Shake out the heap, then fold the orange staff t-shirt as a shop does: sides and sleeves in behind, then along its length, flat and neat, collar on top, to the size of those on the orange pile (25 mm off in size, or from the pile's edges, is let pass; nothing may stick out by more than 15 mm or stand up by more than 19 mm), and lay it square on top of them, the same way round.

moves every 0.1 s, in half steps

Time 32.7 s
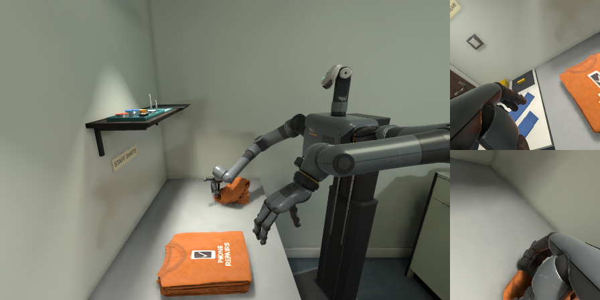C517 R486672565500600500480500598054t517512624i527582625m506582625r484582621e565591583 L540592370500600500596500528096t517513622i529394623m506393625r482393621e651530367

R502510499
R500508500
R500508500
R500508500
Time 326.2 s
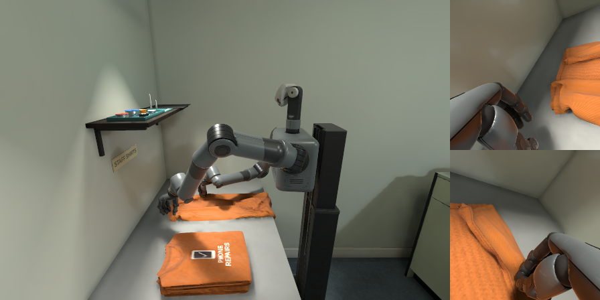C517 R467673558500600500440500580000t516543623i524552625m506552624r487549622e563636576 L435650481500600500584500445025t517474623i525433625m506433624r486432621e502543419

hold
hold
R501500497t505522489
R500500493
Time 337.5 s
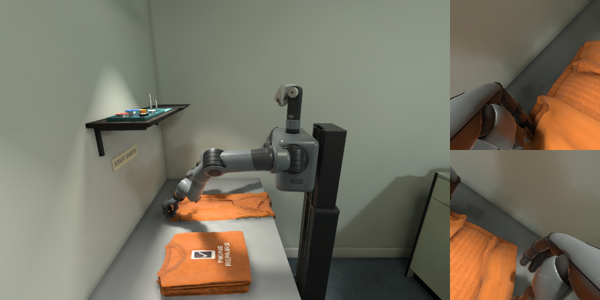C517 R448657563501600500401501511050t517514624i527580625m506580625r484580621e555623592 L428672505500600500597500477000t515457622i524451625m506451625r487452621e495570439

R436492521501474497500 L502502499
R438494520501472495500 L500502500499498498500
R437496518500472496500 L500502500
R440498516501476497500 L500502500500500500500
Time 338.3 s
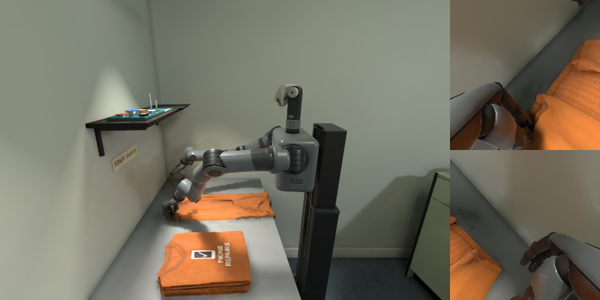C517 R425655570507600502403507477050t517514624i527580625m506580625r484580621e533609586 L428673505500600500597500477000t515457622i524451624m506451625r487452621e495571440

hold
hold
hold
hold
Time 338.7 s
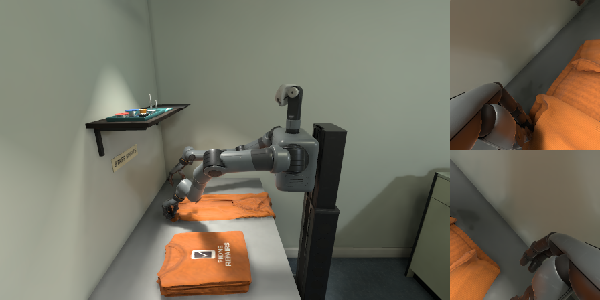C517 R424655570507600502403507476050t517514624i527580625m506580625r484580621e533608586 L428673505500600500597500477000t515457622i524451624m506451625r487452621e495571440

L500502500
hold
L500502500
L500502500
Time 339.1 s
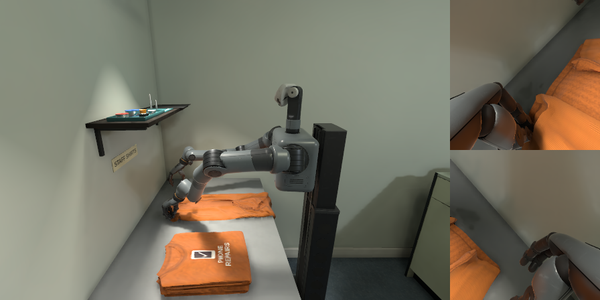C517 R424655570507600502403507476050t517514624i527580625m506580625r484580621e533608586 L428673505500600500597500477000t515457622i524451624m506451625r487452621e495571440

L502504499
hold
hold
R500500500
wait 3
L500502500
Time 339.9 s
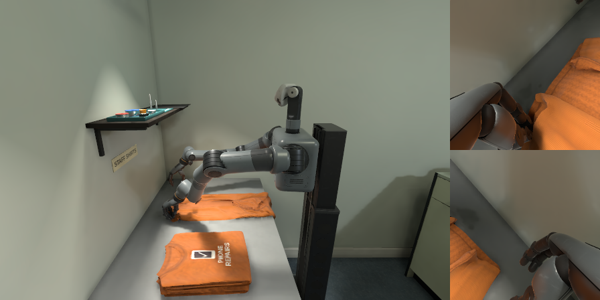C517 R424655570507600502403507476050t517514624i527580625m506580625r484580621e533608586 L428674505500600500597500477000t515457622i524451624m506451625r487452621e495572440

hold
L500502500
L500502500
L500504500
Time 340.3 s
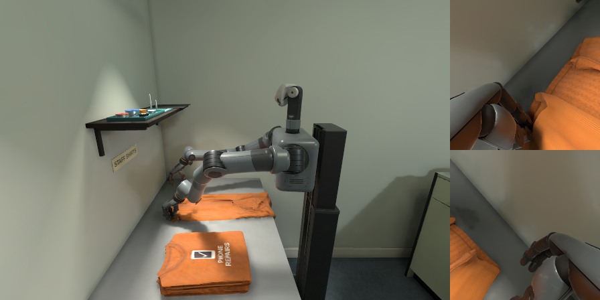C517 R424655570507600502403507476050t517514624i527580625m506580625r484580621e533608586 L428674505500600500597500477000t515457622i524451624m506451625r487452621e495572440

hold
hold
hold
L497500499
L493502500
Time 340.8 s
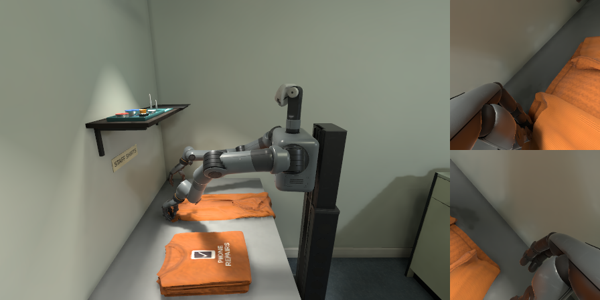C517 R424655570507600502403507476050t517514624i527580625m506580625r484580621e533608586 L428674505500600500597500477000t515457622i524451624m506451625r487452621e495572440

L490502499
L488502500
L487502501
L487502501
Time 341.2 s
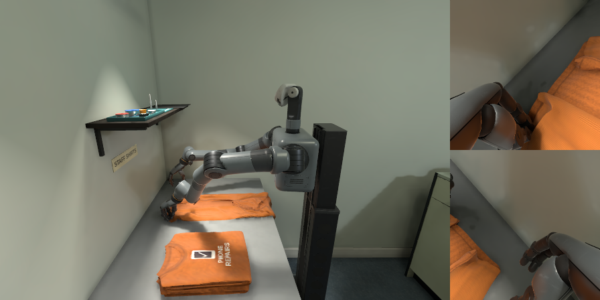C517 R424655570506600502403507476050t517514624i527580625m506580625r484580621e533608586 L425675505500600500597500477000t515457622i524451624m506451625r487452621e495574441

L487502498
L487502498
L490502499
L496502500
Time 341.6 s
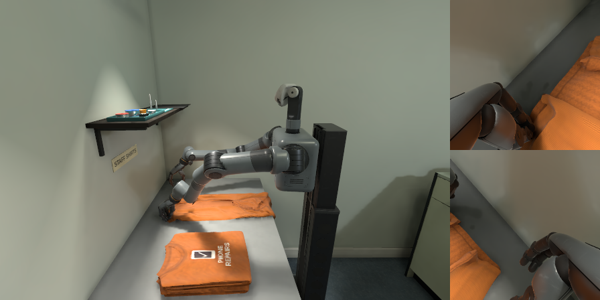C517 R424655570506600502403507476050t517514624i527580625m506580625r484580621e533608586 L423675505500600500597500477000t515457622i524451624m506451625r487452621e495574443

hold
hold
L498488501t504480491i499512495m500505497r500497500
L500474500t502500499i500496500m500495499r499490501
L499460498t501521501i502476501m500475501r497472502
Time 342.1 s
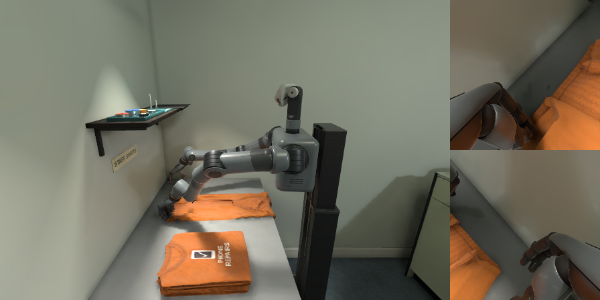C517 R424655570507600502403507476050t517514624i527580625m506580625r484580621e533608586 L423672505500600500597500477000t515457622i524450625m506450625r487449621e495572442

L501454495499498498500t501524502i503472501m500475501r497472501
L504454484499496494500t501526501m500481500r498482499e501450490
L510460473499496494500i501486498m500488499r499493498
L511466463499496494500r500496499
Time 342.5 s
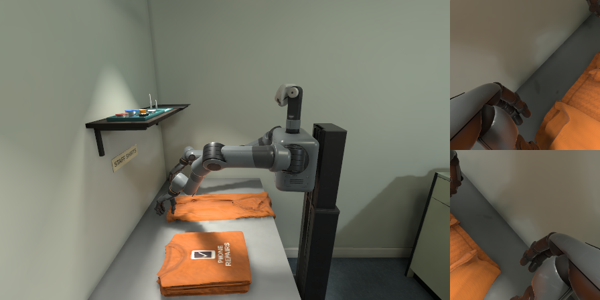C517 R424655571507600502403507476050t517514624i527580625m506580625r484580621e533608586 L424663502503600499598497479043t517483624i526423626m506425625r485423621e495563439

L513474458499496494500
L510480462
L509488472498498497500
L504494486
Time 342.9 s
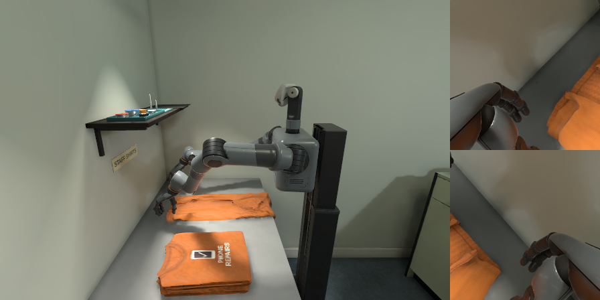C517 R424655570507600502403507476050t517514624i527580625m506580625r484580621e533608586 L426658494506600499598494481050t517486623i527420624m506420625r484420621e496558432

hold
L500500500
hold
R501500497t500501500i500499500m500499500r500499500 L501500502t500499500i500501500m500501500r500501500
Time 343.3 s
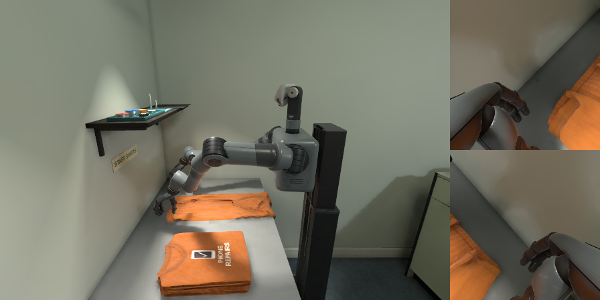C517 R424655571507600502403507476050t517514624i527580625m506580625r484580621e533608586 L426658493506600498598493482050t517486623i527420624m506420625r484420621e496557432

R497502483 L498500513
R494506469501500497500 L493502525501500497500
R488512459 L489508537500500496500e498508540
R485520451501500497500 L487514542
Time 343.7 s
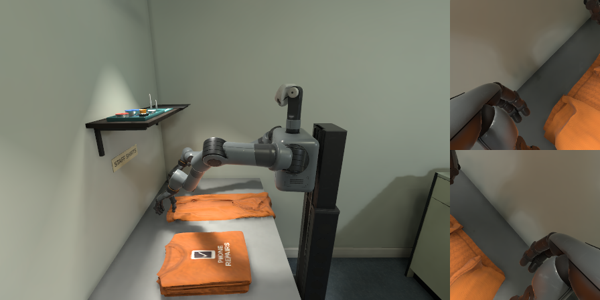C517 R423657565508600502403508476048t517514624i526579625m506579625r485579621e530609583 L425659498508600499598492482048t517485623i526421624m506421625r485421621e496559437

R487526454501500497500 L488516544499500498500
R490530462501500497500 L490520538500500496500
R492534470501500497500 L491526533
R494536478 L493532527
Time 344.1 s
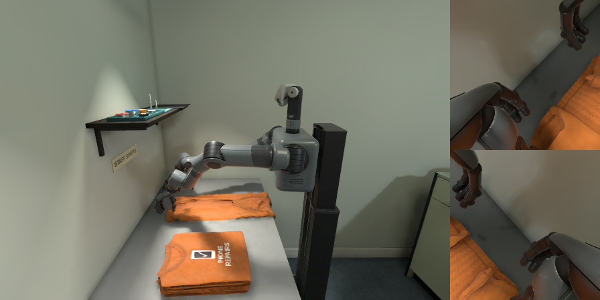C517 R421663556510599502403511476048t517514624i526579625m506579625r485579621e527609575 L423664507511599498598489482048t517485623i526421624m506421625r485421621e495566446

R496530486 L495528519
R498524492 L498522513
R499514498 L500512507
hold
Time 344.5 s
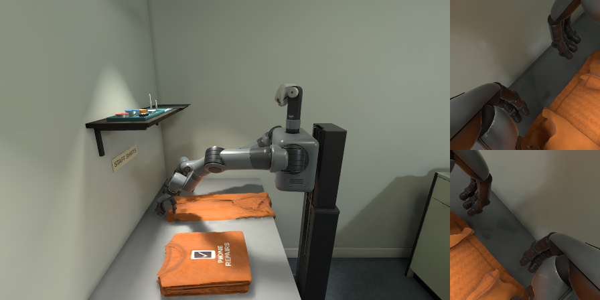C517 R420669554510599503403511476048t517514624i526579625m506579625r485579621e526610572 L422669510511599498598489482048t517485623i526421624m506421625r485421621e496571450

L500500500
hold
hold
R502504499 L500504500
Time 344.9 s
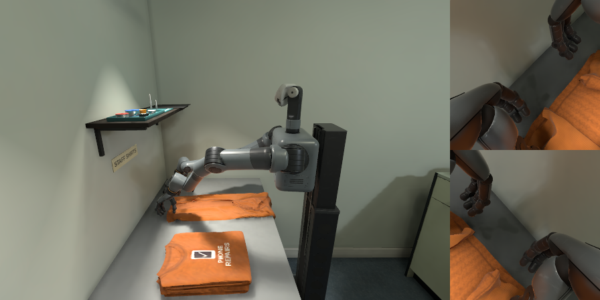C517 R420669554510599503403511476048t517514624i526579625m506579625r485579621e526610572 L422669510511599498598489482048t517485623i526421624m506421625r485421621e496571450

R503510498 L499510498
R508516498 L500514500
R508518498 L500518500
R508518498500502500500 L500518500499498503500
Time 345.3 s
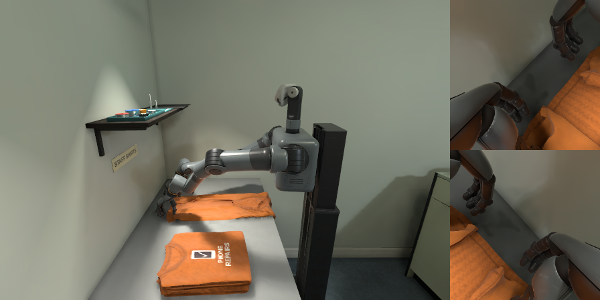C517 R421672554510599503403511476048t517514624i526579625m506579625r485579621e527611572 L422672510511599498598489482048t517485623i526421624m506421625r485421621e496574450

R508516498 L499516498e502508511
R506514499 L500512500500500500500
R503508498 L501508502
R502504499 L500506500
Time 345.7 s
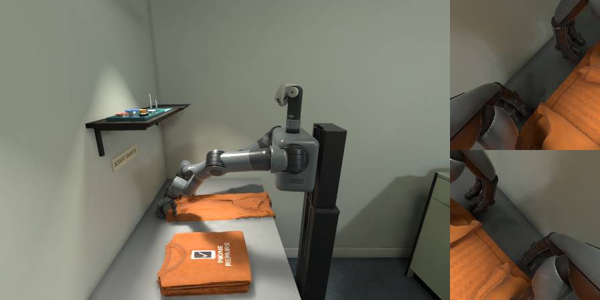C517 R422675553510599503403511477048t517514624i526579625m506579625r485579621e528613572 L422675510510599498598490482048t517485623i526421624m506421625r485421621e496576452

hold
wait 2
R500502500
R500504500 L502504499
R502506499 L502506499
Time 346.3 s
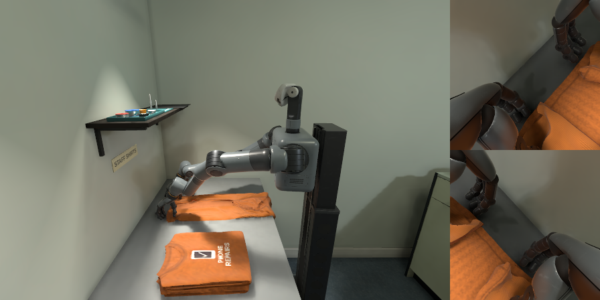C517 R422675553510599503403511477048t517514624i526579625m506579625r485579621e528613572 L422675510510599498598490482048t517485623i526421624m506421625r485421621e496576452

R501506502 L502508499
R501508502 Lm500499500
R500508500 L502508499i500499501
R500508500 L502510499
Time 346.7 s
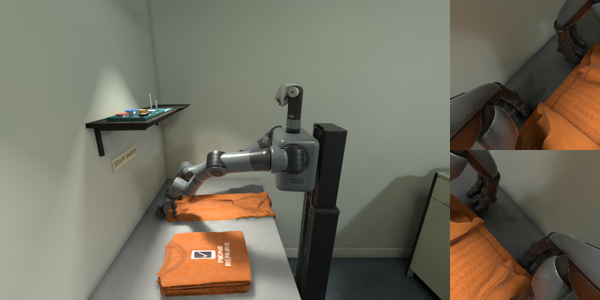C517 R423676553510599503403510477048t517514624i526579625m506579625r485579621e528613572 L422675510509600498598491482047t517485623i526422624m506421624r485421621e497576452

R500508500
hold
Ri500500499
L502510499i500498500
R500508500
Li500497500
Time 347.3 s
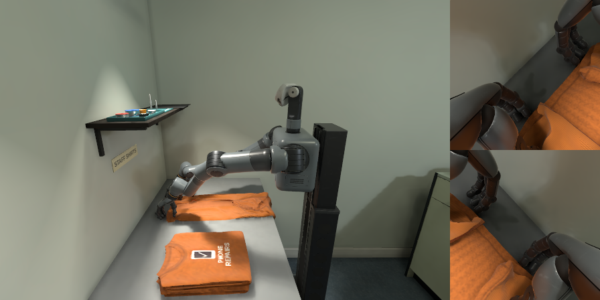C517 R423677553509600503403510477048t517514624i526579624m506579624r485579621e528613572 L422675510509600498598491482048t517486623i526422625m506420624r485421621e497577452

hold
R500508500
R500510500 Lm500501500
Ri500500501 Li500497500
R501510502499500498500
Rm500501501
hold
Li500497501
Ri500501500
hold
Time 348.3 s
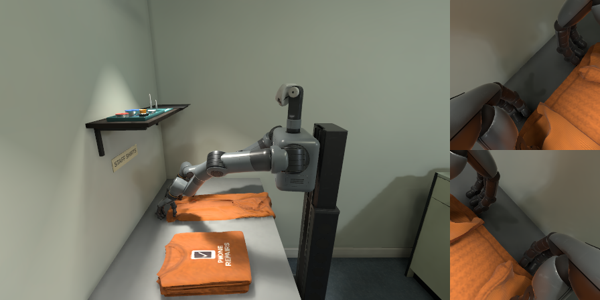C517 R423677553509600502403509477048t517514624i526579625m506579625r485579621e528613572 L422675510509600499598491482048t517485623i526421625m506421624r485421621e497577452

hold
Rt500503500i500497500m500497500r500496500 Lt500497500i500502500m500503500r500504500
R503510501t500505500i500495500m500495500r500495500 L503510498t500495500i500505500m500505500r500505500
R505510501r500495500 L506510499r500505500
R508510502t500505500i500495500m500495500r500494500 L508510498t500496500i499505500m500505500r500505500
R509510504t500504500i499495500m500495500r501494500 L510510497t500496500i499506500m500505500r500506500
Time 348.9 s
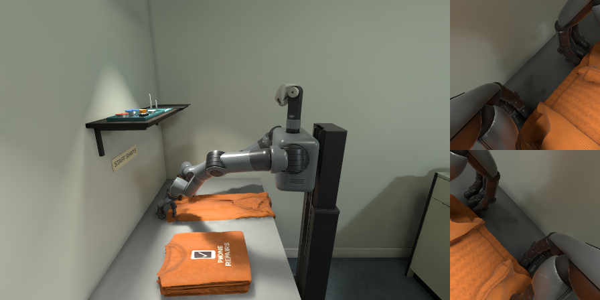C517 R423677553509600502403509477040t517519624i526577625m506574625r485574621e529614572 L422675510509600499598491482040t517481623i526423625m506427624r485427621e496576451

R509510504t500504500i499495500m500495500r501494500 L510508497i499506499m500505500r501506500
R506510503t500504500i499494500m500495500r501494500 L511508498t500496500i499506499m500505500r501506500
R506510503t500505500i499494500m500495500r501494500 L509508499t500496500i499506500m500505500r501506500
R509510504t500505500i499494500m500495500r501494500 L508508498t500496500m500505500r501506500
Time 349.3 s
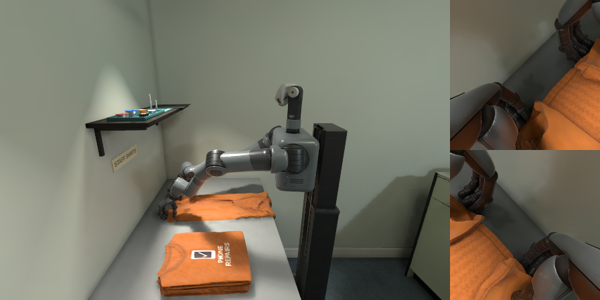C517 R424677554509600502403509477031t517523624i526573625m506568625r486566621e530615573 L423675509509600499598491482029t517477623i526429624m506433624r486434621e496575451

R511510503t500506500i499493500m500495500r501494500 L508508498t500496500i500504500m500505500r501506500
R509508504t500506500i499493500m500494500r501494499 L509510499t500496500i499506500m500505500r501506500
R507508505t500505500i499493500m500494500r501494499 L509510499t500496500i499506500m500505500r501506500
R506510503t500506499i499492499m500494499r501494500 L508510498t500496500i499505500m500505500r501506500
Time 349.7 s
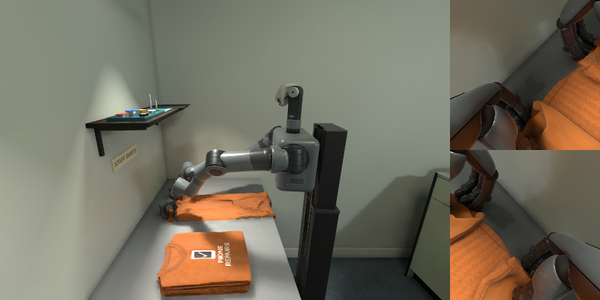C517 R426677554509600502403510477018t517529624i525566625m506561625r486559621e531615575 L425675509509600499598491482020t517473624i525433625m506439625r486442621e496575450

R506508503t500506499i499492499m500494499 L508510498t500495500i499507500m500505500r501506499
R506508503t500506500i499493500m500494500r500495500 L510510497t500495500i499507500m500505500r501506499
R506508503i499494500m500495500r501494500 L510510497t500495500i499507500m500505500r501506500
R506508503t500505500i499494500m500494500r501494500 L508510498t500494500i499508499m500506500
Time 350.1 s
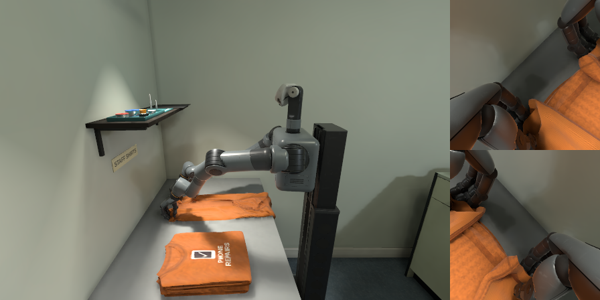C517 R427677554510600502403510477007t517534624i524558625m506556626r487553621e532616575 L426675509509600499598491482010t517468624i525440625m506443625r487449621e496574449

R506510503t500506499i499493499m500493499r500495500 L509508499t500494500i499508499m500506499r500504500
R506510503t500507499i499492499m500493499 L509510499t500494500i499508499m500507499
Rt500502499i499492498m500498498 Lt500494499i499507499m500507499
Rt500509498m500495498 Lt500499499i499508498
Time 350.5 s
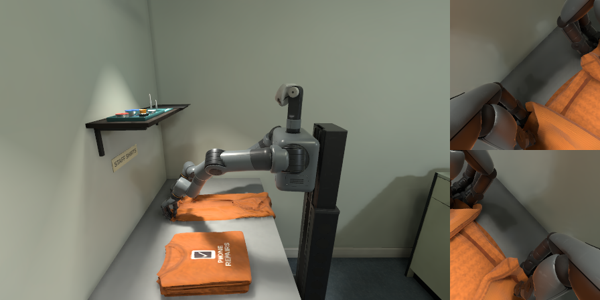C517 R428677554509600502403510477004t517533625i524554626m506554626r487548621e533616576 L427675509509600498598490482002t517465624i524445626m506448626r487452621e496573449

R502510503t502520493i499488495m500491496 L502510499t501491498m500504498
Rt503530488i499484493m500488495 Lt502480493i499511495m500506496
Rt504532487i499482492m500488494 Lt503470489i499516493m500508495
Lt504469487i499517492m500510495
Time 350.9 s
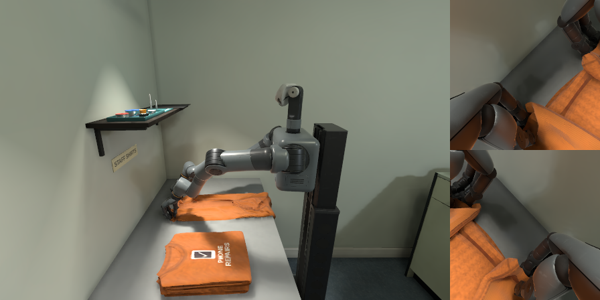C517 R428677554510600502403510477002t517535624i524553625m506553626r487548621e533616576 L427675509510600498598490482000t517464624i524447625m506448626r487452621e496573449

hold
hold
R500498504500500500500 L499498498
R500484504 L501486497m500510494
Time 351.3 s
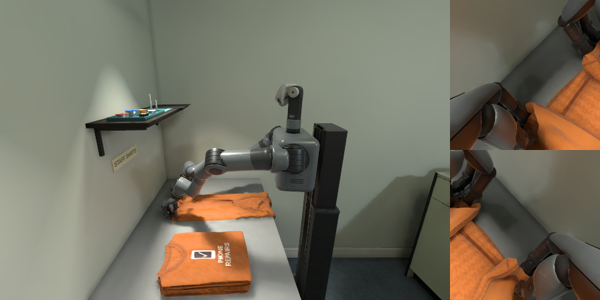C517 R428676555510599502403510477002t517535624i524553625m506553626r487548621e533616577 L427674509510599498598490482000t517463624i524447625m506448626r487452621e496573448

R499468505499500503500 L500470496499500503500
R500452504499498505500 L501454497501500506500
R508448502500498507500 L506448499502500508500
R510448501498500508500 L509450499502500508500e500458484
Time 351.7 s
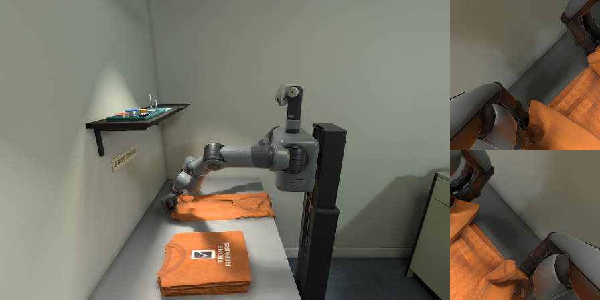C517 R429666555506600502403506476002t517535624i524553625m506553626r487548621e535616581 L428665508505600499598495482000t517463624i524447625m506448626r487452621e495566444

R509454499497500506500 L508454502501500506500
R507460500499500505500 L508460502501500506500
R507470500499500505500 L507470500500500504500
R507478500499500505500 L506478499500500504500
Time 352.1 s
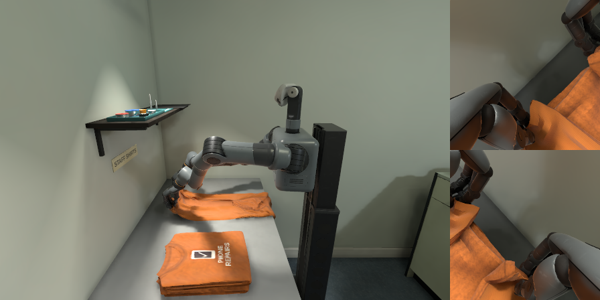C517 R430658555501600500403501476002t517535624i524553625m506553626r487548621e539616585 L429657508501600500598499482000t517463624i524447625m506448626r487452621e496559441

R504488500 L503488498
hold
hold
hold
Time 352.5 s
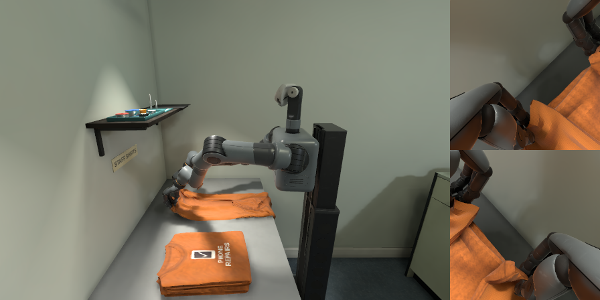C517 R430657556500600500403500476002t517535624i524553625m506553626r487548621e539616585 L429656508500600500598500482000t517463624i524447625m506448626r487452621e496558440

hold
hold
R512484500499500505500 L512484500500500504500
R523468500497500511500 L523468500502500511500
R536454502496500516500 L535454501505500516500
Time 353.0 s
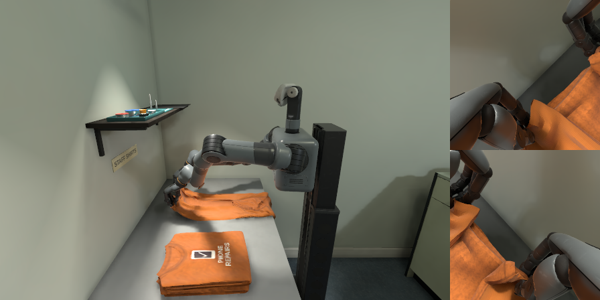C517 R432654555496600499403496477002t517535624i524553625m506553626r487548621e543617588 L431652508496600500598504482000t517463624i524447625m506448626r487452621e496555437

R545444502495500519500 L547446501504500519500e509464464
R550442503496500521500 L551442500505500520500e511462468
R552444502494500522500 L552444502505500520500
R554446501493500520500 L554448501503500521500
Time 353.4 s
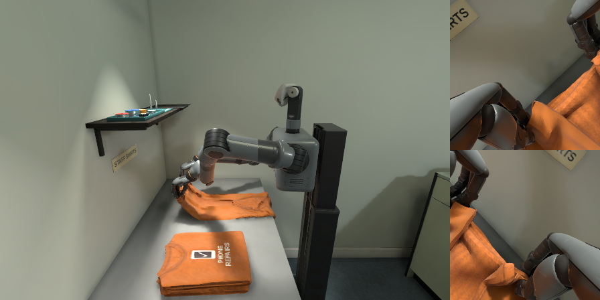C517 R442642556480598495405480477002t517535624i524553625m506553626r487548621e556621594 L441640509481598504597520483000t517462624i524447625m506448626r487452621e498548430

R558448504493500520500 L556448500503500521500
R559452503496500521500 L558452501503500521500e510476485
R561456502496500521500 L563456501503500521500e508478491
R565462504493500520500 L564462500502500520500e507484496
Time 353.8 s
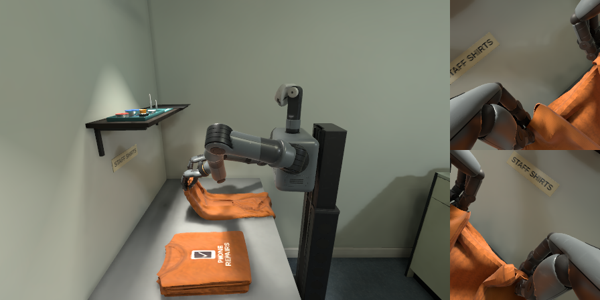C517 R454630556465593492409464478002t516536624i524553625m506554626r487548621e571623598 L454629509464593507592536483000t516462624i524447625m506447626r487452621e500543426

R567468503495500519500 L565468501502500520500e503488501
R564474502496500516500 L564476502504500519500e500494512
R558480504496500516500 L558480501502500515500
R546488503496500514500 L546488499500500512500
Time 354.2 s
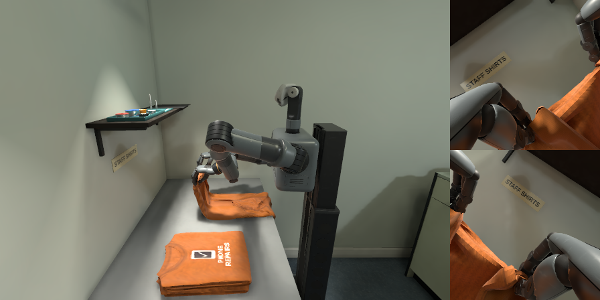C517 R468624556452587488415451480002t516536624i524553625m506554626r487548621e589625598 L467622509452587509586549484000t516462624i524447625m506447626r487452621e501542427

R533492502498500508500 L532492500501500509500
R516496500 L516498500
hold
L500502500
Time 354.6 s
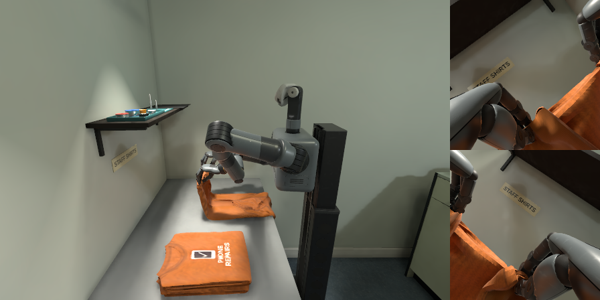C517 R472623557449585488417447480002t516536624i524553625m506554627r487548621e595626597 L472621509448585510584552485000t516462624i524447625m506447626r487452621e500542428

hold
hold
hold
hold
